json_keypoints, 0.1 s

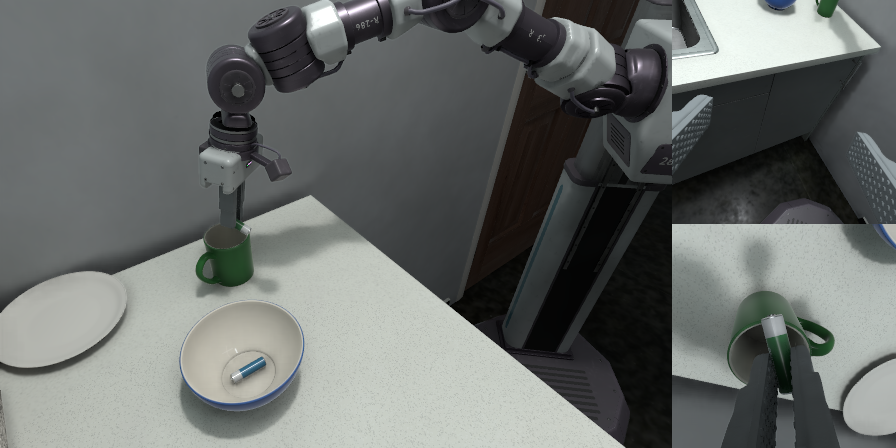R 358 -789 126, 9 -14 -99, 99 -13 10, 12. L 357 24 286, 13 -86 -49, -99 -16 1, 104. Camera 854 -561 536, -78 -10 -62, -13 99 1
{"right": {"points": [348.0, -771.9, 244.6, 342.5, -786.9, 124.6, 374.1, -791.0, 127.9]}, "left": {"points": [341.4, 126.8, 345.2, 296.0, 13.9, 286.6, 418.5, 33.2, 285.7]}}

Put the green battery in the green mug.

{"right": {"points": [338.7, -792.1, 244.6, 338.1, -810.9, 125.6, 358.0, -811.3, 127.3]}, "left": {"points": [341.4, 126.8, 345.0, 296.1, 13.9, 286.4, 418.6, 33.1, 285.7]}}
